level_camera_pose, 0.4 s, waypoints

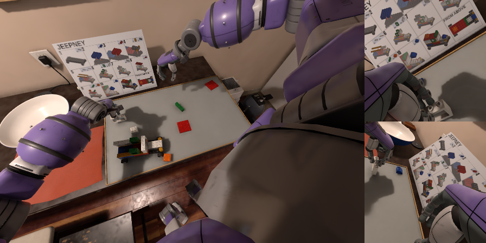R -68 409 466, 0 100 0, -95 0 32, 28, tips 15 25 124, 24 68 125, 6 68 125, -10 40 66. L -326 515 319, -1 100 0, 43 1 -90, 10, tips 14 -33 124, 25 -57 126, 6 -59 125, -10 -40 61. Base. Head -41 61. Camera 586, 0 87 48, 100 0 0
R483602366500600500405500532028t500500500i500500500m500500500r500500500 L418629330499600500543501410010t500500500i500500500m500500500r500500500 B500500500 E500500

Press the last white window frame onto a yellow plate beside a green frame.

Rm501500500 L418625330499600500543501410000t503481493i497510496m499508496r500499497
